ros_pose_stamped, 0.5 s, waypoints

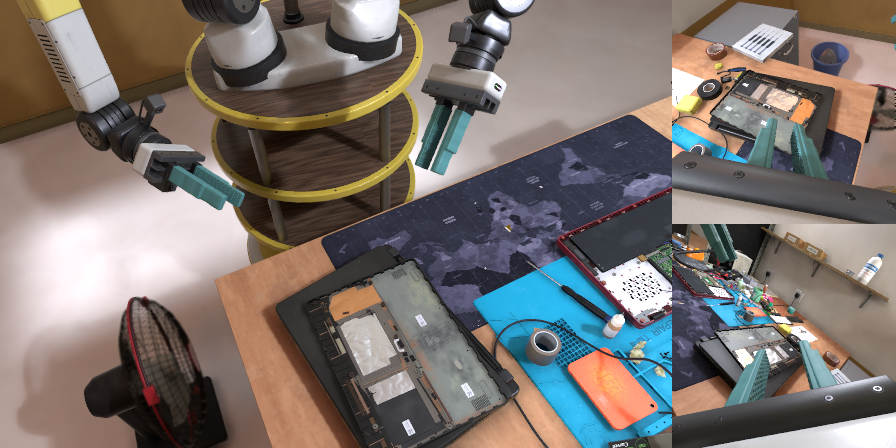R 547 -208 231, 71 68 -20, 61 -44 66, 40. L 591 111 254, 51 -54 -67, -84 -48 -25, 20. Camera 1109 -110 781, -64 8 -76, 22 97 -8
right_pose: {position: {x: 0.5469, y: -0.2084, z: 0.2307}, orientation: {x: -0.566, y: -0.528, z: -0.633, w: 0.007}}
right_gripper: {position: 0.0404}
left_pose: {position: {x: 0.5910, y: 0.1108, z: 0.2545}, orientation: {x: 0.763, y: -0.503, z: 0.395, w: 0.095}}
left_gripper: {position: 0.0204}

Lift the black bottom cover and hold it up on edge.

right_pose: {position: {x: 0.5902, y: -0.1470, z: 0.1590}, orientation: {x: -0.405, y: -0.679, z: -0.585, w: -0.181}}
left_pose: {position: {x: 0.6221, y: 0.0306, z: 0.1175}, orientation: {x: 0.748, y: -0.614, z: 0.202, w: 0.151}}
